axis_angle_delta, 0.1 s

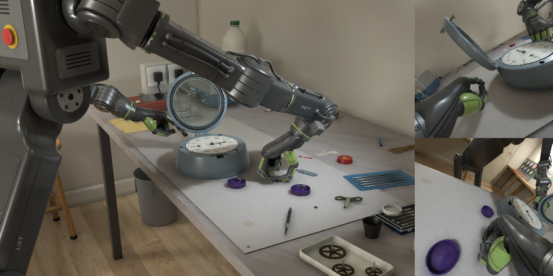R 424 -360 -3, -9 -1 -100, -54 84 4, 0, tips 18 35 106, 19 54 108, 7 45 63, -10 42 57, -22 41 51. L 449 43 26, 15 -34 -93, -83 47 -31, 0, tips 33 -78 94, 29 -110 122, 5 -40 64, -10 -38 59, -22 -37 54. Base. Camera -638 -989 554, 74 59 -33, 61 -79 -4

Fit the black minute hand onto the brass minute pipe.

right position: 0.0 0.0 0.2; thumb: 0.0 0.2 -0.1; index: 0.0 -0.2 -0.1; middle: 0.0 0.0 0.3; ring: 0.0 0.0 0.2; little: 0.0 0.0 0.1
left position: 0.0 0.0 0.0; index: 0.0 0.0 0.0; middle: 0.0 0.1 0.1; ring: 0.0 0.0 0.0; little: 0.0 0.0 0.0
base: 0.0 0.0 0.0
